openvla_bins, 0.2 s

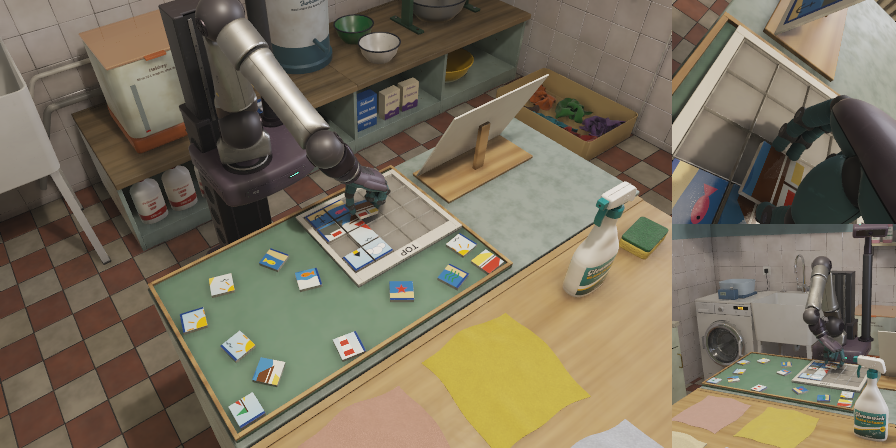R 67 -44 1306, -2 73 68, 87 -32 36, 45, tips 15 16 124, 24 76 125, 6 76 125, -10 42 56, -22 42 51. Base. Camera 950, -5 -71 -70

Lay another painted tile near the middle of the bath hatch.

132 128 133 128 124 122 80 128 128 128 128 128 128 128 128 128 128 128 128 128 128 128 128 128 128
